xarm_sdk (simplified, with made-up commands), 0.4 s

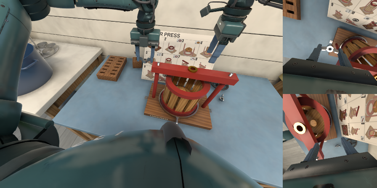R 555 -162 995, -1 0 -100, 100 -6 -1, 72. L 529 109 949, 0 -1 -100, 6 -100 1, 53. Base. Head 14 51. Camera 104 19 1220, 61 16 -77, 25 -97 0
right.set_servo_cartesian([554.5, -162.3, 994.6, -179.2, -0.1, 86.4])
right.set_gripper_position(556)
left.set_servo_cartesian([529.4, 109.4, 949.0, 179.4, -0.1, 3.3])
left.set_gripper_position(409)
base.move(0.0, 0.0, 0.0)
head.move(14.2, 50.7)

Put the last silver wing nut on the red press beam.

right.set_servo_cartesian([574.8, -243.0, 911.9, -179.8, -0.3, 83.2])
left.set_servo_cartesian([503.1, 64.2, 1008.9, 179.4, 0.5, 32.6])
left.set_gripper_position(332)
base.move(-0.1, 0.1, 0.0)
